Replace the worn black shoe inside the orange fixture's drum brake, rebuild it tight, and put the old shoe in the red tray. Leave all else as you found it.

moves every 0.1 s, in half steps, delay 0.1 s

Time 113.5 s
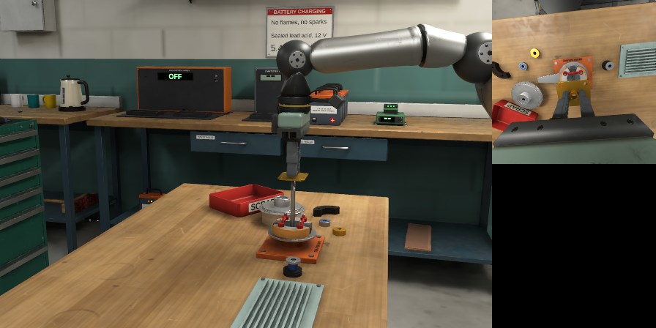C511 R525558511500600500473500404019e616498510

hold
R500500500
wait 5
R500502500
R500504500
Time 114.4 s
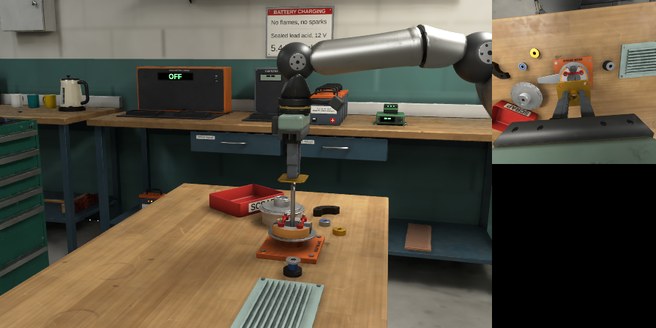C511 R525559512500600500473500404019e616498510

R500506502
R500506502
R500506500
R500508500
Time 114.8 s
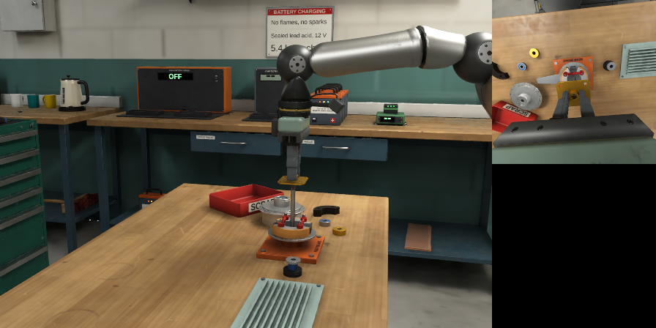C511 R525560512500600500473500404019e616498510

R500506500
hold
hold
R500518500
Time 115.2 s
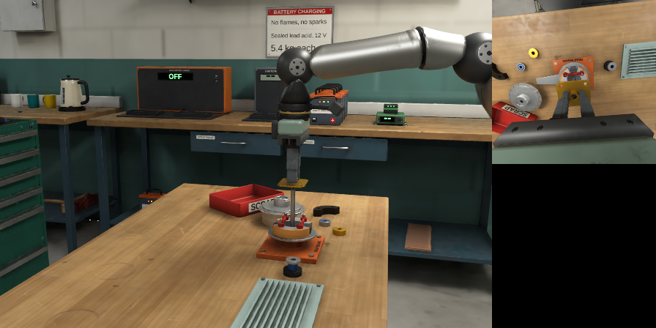C511 R525562512500600500473500404019e616498510

R500538500
R500554500e496504512
R500560500e494506511
R500556500e495506507
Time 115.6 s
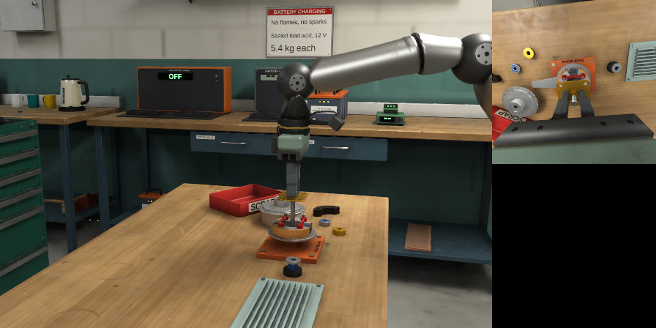C511 R525571512500600500473500404019e615499511

R500544500
R502532500
R500522500
R500514500
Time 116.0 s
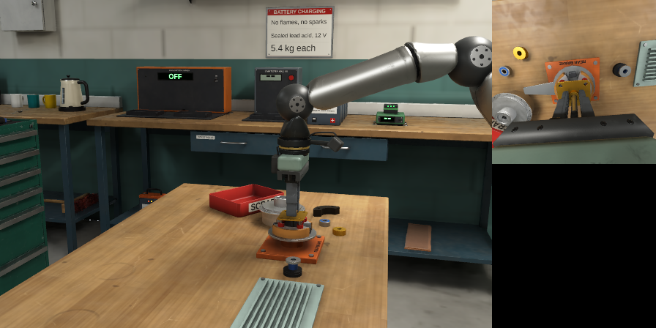C511 R525580512500600500473500404019e614500512

R500508500
hold
hold
R500502500500500500513
hold
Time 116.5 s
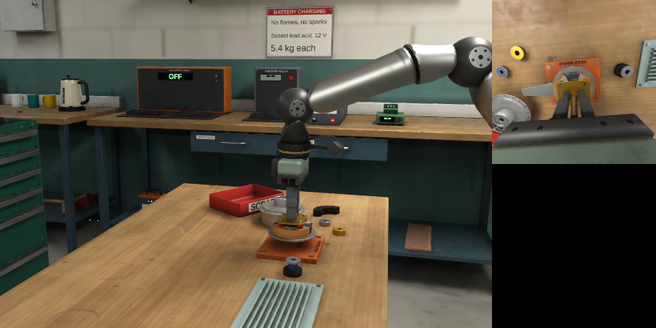C511 R525581512500600500473500404019e613500512

hold
hold
R500488500
R500470500
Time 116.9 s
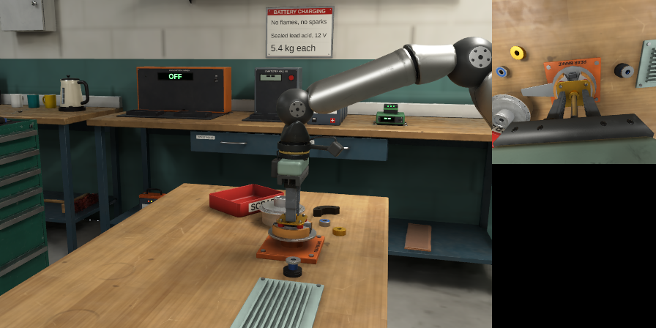C511 R525582512500600500473500404032e613500512

R500448500
R500430500
R500424500
R500426498
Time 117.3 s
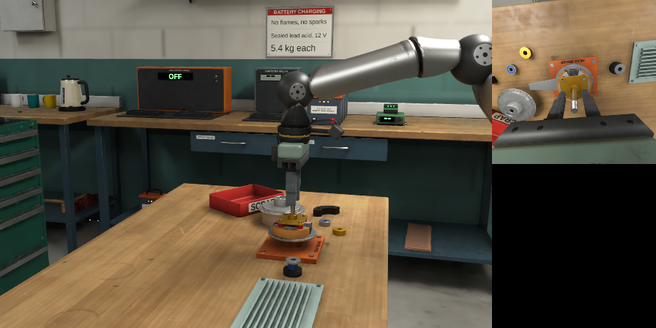C511 R525573512500600500473500404032e615499511

R500442510
R499464532
R495488560500498500500
R493508586500496500500
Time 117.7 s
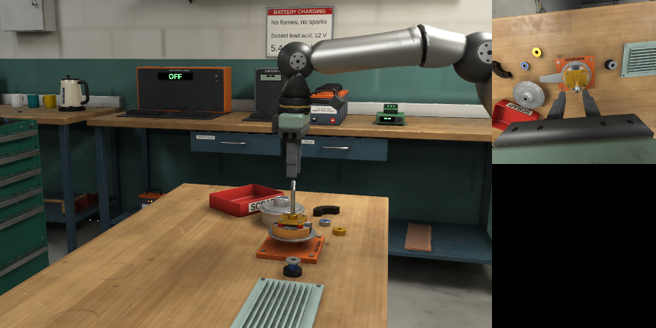C511 R525559514499600500473500404032e616498511

R493524600500492500500
R494536604500490500500
R492542604500490500524
R493550600500490500500
